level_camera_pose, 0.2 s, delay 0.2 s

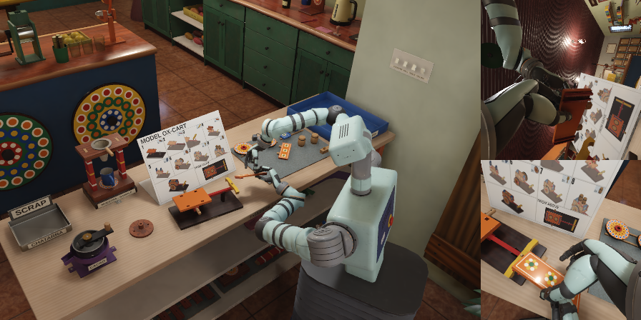R 89 1136 1465, -14 79 -59, -47 47 75, 41, tips 13 2 104, 13 75 106, 5 37 62. L 122 1163 1449, -89 28 36, 7 86 -50, 3, tips 13 -32 105, 18 -47 106, 3 -48 105. Base. Camera 2088, 2 60 80, 100 -4 0
R522784616486579441453547575041t500500500i500500500m500500500 L530791612411528536507586450003t500500500i500500500m500500500 B500500500

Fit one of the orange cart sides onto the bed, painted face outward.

R528774629479581445457543579041 L526788608413537532513580442000t501490497i499506497m500502500
